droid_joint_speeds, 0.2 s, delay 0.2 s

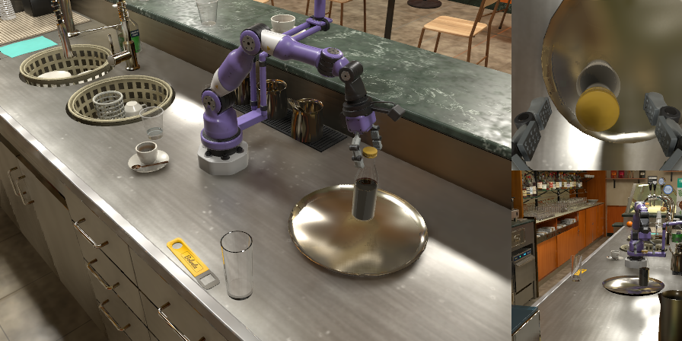R joints -12 29 72 0 61 0, 438 89 173, 30 6 -95, 20 -98 0, 82. Camera 998 -745 820, -62 54 -57, 67 74 -3

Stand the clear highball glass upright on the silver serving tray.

[0.00, -0.16, -0.10, 0.00, 0.26, 0.00, 0.00]
